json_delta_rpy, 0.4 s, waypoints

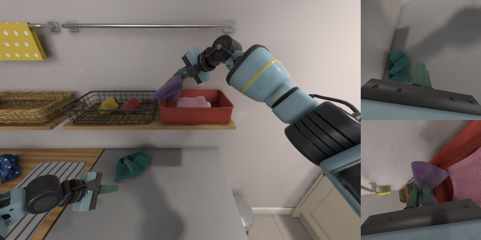R 721 5 488, 56 69 -47, 0 -56 -83, 10. L 477 253 119, 52 -51 -68, -79 0 -61, 0. Base. Head 0 30. Camera 145 0 614, 87 0 -50, 0 -100 0

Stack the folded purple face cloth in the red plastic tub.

{"right": {"position": {"x": -13.5, "y": -49.6, "z": -14.3}, "rotation": {"roll": -10.0, "pitch": 1.9, "yaw": 1.8}, "grip": 0.05}, "left": {"position": {"x": -0.1, "y": 0.1, "z": 0.0}}, "base": {"forward": -0.2, "left": -0.2, "turn_left": 0.0}, "head": {"pan": 0.0, "tilt": 0.2}}
